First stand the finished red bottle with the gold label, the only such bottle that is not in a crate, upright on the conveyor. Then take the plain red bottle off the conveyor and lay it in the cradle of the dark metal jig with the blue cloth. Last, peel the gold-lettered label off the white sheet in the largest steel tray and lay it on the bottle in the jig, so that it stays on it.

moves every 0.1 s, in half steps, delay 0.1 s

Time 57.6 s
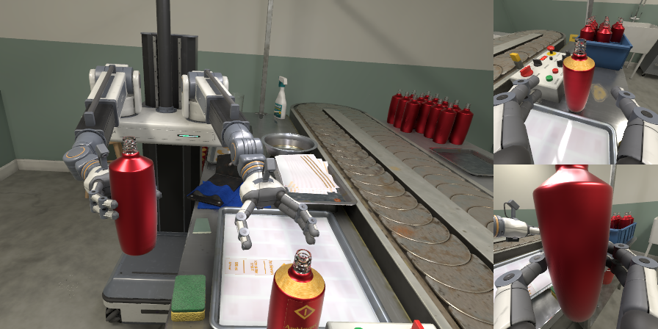C523 R447586385573500432432500427072t500456645i512545647m488545646e397580451 L516589369526532409404500472108t500563646i512438647m488439647e494567448

hold
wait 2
L497494501
hold
hold
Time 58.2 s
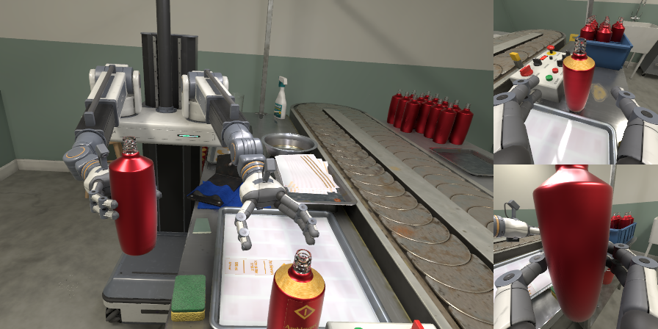C523 R447586385573500432432500427072t500456645i512545647m488545646e397580451 L516589369526533409404500472108t500563646i512438647m488439647e493567448

hold
L502502483t500496500i500504500m500503500
L507510461498500499500
L511516445t500498500i500500499m500499500
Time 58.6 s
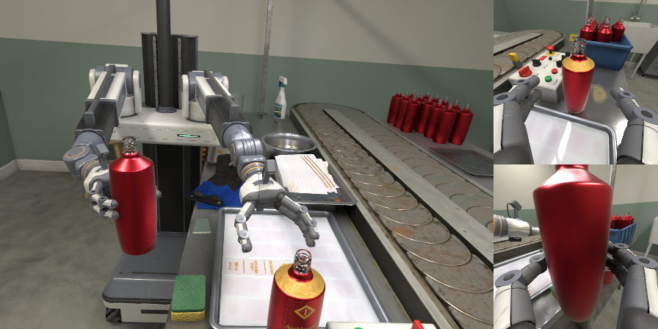C523 R447586386573500432432500427072t500456645i512545647m488545646e397580451 L516591365526532409404500472103t500561646i512441647m488441647e494568444

L513516441498500499500t500493501i500503501m500503501
L512512447t500499500i500502500m500502500
L509510457t500498500i500504500m500503500
L509508462498502499500t500499499m500502499
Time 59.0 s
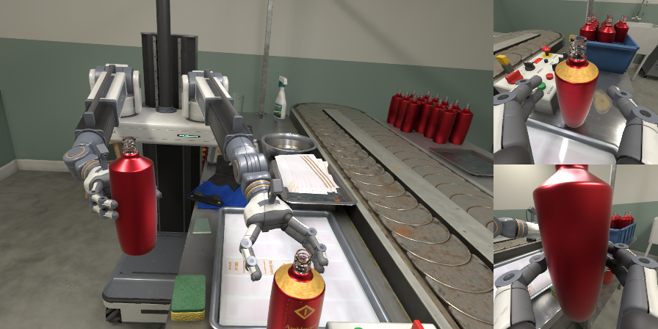C523 R447586385573500432432500427072t500456645i512545647m488545646e397580451 L519594353526532409404500472097t500558646i512443647m488443647e497572433

L510508464t500496500i500503500m500503500
L511508470t500482501i500513501m500513501
L508506475t500498500i500503500m500503500
L504502484t500491500i500508500m500509500
